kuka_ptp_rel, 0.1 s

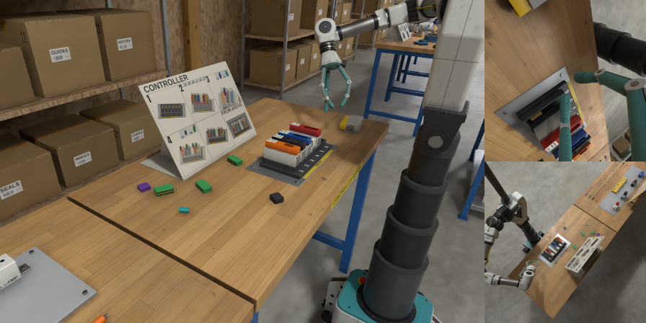R joints 82 68 -103 97 -63 83 76, 360 -243 987, -41 38 -83, -48 68 56, 97, tips 0 -125 186, 17 10 199, -17 10 200. Torso joints 460. Base. Camera -15 967 1398, 48 -74 -48, -83 -55 2

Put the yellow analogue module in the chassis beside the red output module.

PTP_REL {A1 0.86, A2 -1.42, A3 -0.87, A4 -1.44, A5 -1.36, A6 2.33, A7 5.52}
GRIP(97.2)
